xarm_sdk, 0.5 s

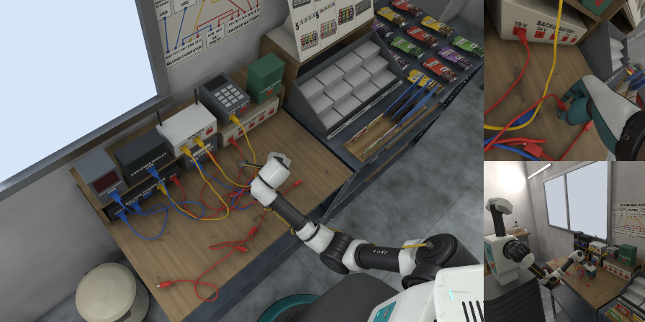R 520 -335 852, -2 0 -100, 36 -93 0, 7, tips 15 31 125, 15 62 126, 6 43 74, -10 40 66, -21 39 60. Base. Camera 296 249 1967, 26 -43 -86, -81 -58 5
arm.set_servo_cartesian([520.1, -334.7, 851.9, -179.9, 1.1, 20.9])
arm.set_gripper_position(59)
arm.move_thumb(15.0, 31.2, 124.5)
arm.move_index(15.4, 62.2, 125.9)
arm.move_middle(6.4, 43.5, 74.3)
arm.move_ring(-9.9, 40.0, 66.2)
arm.move_little(-21.4, 39.4, 59.5)
base.move(0.0, 0.0, 0.0)

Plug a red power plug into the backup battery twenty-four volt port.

arm.set_servo_cartesian([520.1, -334.6, 852.0, -179.9, 1.1, 20.9])
arm.set_gripper_position(1)
arm.move_thumb(16.0, 48.0, 120.1)
arm.move_index(17.8, 43.7, 120.7)
arm.move_middle(6.4, 43.5, 71.3)
arm.move_ring(-9.9, 40.0, 64.2)
arm.move_little(-21.4, 39.4, 57.5)
base.move(-0.1, -0.2, 0.0)
